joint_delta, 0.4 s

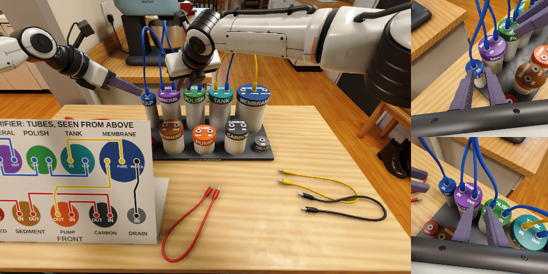R joints 106 0 -111 56 90 -46 38, 707 72 216, 61 29 -74, 43 -90 0, 25. L joints 97 46 -97 72 109 -45 -23, 702 226 204, 56 -45 -69, -66 -75 -4, 24. Torso joints 375. Base. Head 0 43. Camera 153 0 509, 73 0 -68, 0 -100 0

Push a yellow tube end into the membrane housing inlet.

R560509480498598282638500 L592567489671507450560500 T498 B500500500
